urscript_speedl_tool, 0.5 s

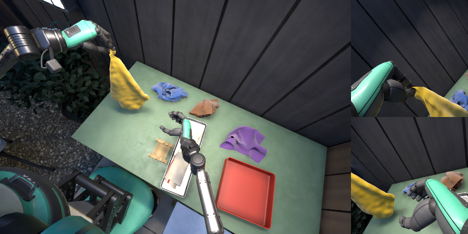R -3 602 269, -78 43 47, 51 0 86, 52, tips 15 13 124, 21 81 125, 4 80 125, -12 81 121, -27 83 109. L -202 402 447, 45 82 35, -64 57 -51, 0, tips 13 -39 125, 17 -51 126, 3 -48 126, -13 -47 121, -28 -48 110. Base. Camera 1560, 5 90 43, 100 -5 0

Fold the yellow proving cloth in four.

speedl(in_tool([0.000, 0.000, 0.000, 0.00, 0.00, 0.00]), a=5) # right
rq_move(116) # right
set_thumb([0.000, 0.000, 0.000]) # right
set_index([0.000, 0.000, 0.000]) # right
set_middle([0.000, 0.000, 0.000]) # right
set_ring([0.000, 0.000, 0.000]) # right
set_little([0.000, 0.000, 0.000]) # right
speedl(in_tool([0.000, 0.000, 0.000, 0.00, 0.00, 0.00]), a=5) # left
rq_move(255) # left
set_thumb([0.000, 0.000, 0.000]) # left
set_index([0.000, 0.000, 0.000]) # left
set_middle([0.000, 0.000, 0.000]) # left
set_ring([0.000, 0.000, 0.000]) # left
set_little([0.000, 0.000, 0.000]) # left
set_base([0.000, 0.000, 0.000])
